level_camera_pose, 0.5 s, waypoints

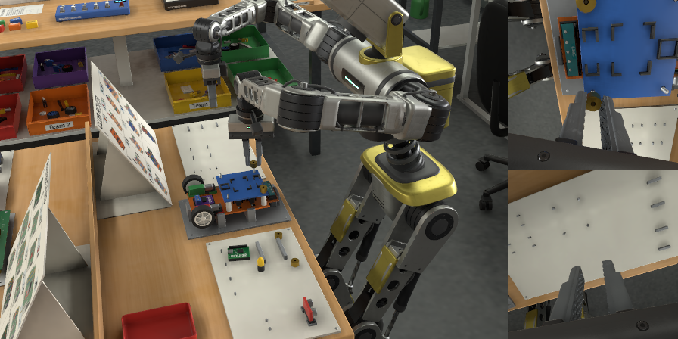R -156 797 1674, 0 100 0, -14 0 99, 23. L -42 843 1411, 0 100 0, -100 0 6, 17. Base. Camera 948, -2 53 85, 100 5 0
R461699668500600500486500599023 L489711603500600500400500506017 B500500500

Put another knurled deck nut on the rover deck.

L490712603500600500400500506000
